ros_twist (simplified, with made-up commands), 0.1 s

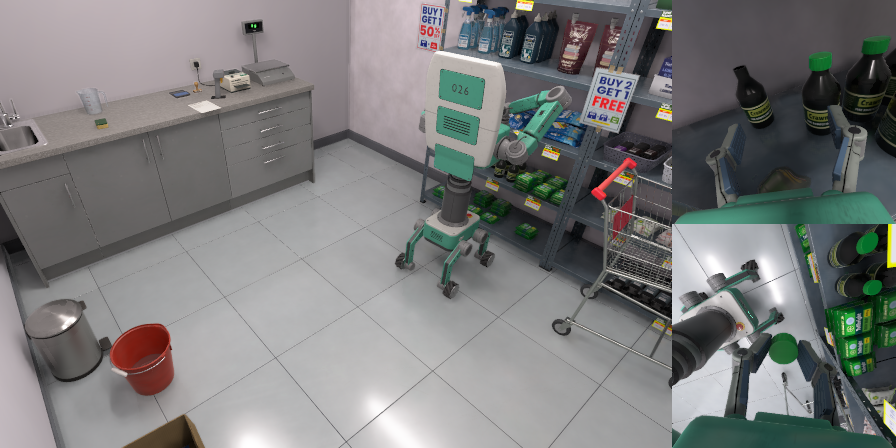R 360 -23 817, 1 -1 -100, 78 -63 1, 33. L 619 197 596, 92 -33 -22, -33 -94 0, 94. Base. Camera -2103 -1138 1955, 56 60 -57, 73 -69 0

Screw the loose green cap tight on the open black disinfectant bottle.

right_twist: {linear: {x: -0.004, y: 0.006, z: -0.017}, angular: {x: 0.00, y: 0.00, z: 0.00}}
right_gripper: {position: 0.000}
left_twist: {linear: {x: 0.201, y: 0.080, z: -0.041}, angular: {x: 0.04, y: 0.06, z: 0.34}}
left_gripper: {position: 0.094}
cmd_vel: {linear: {x: 0.000, y: 0.000}, angular: {z: 0.00}}
